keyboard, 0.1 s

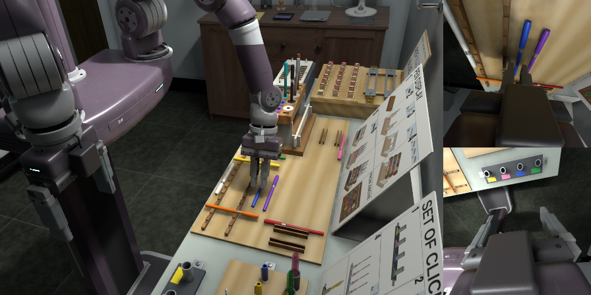R -234 365 401, 0 100 0, -35 0 -94, 94. L 50 614 732, -12 94 -31, 93 0 -37, 16. Base. Camera 1459, -4 56 83, 100 8 0

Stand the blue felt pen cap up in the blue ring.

L> f3 s1
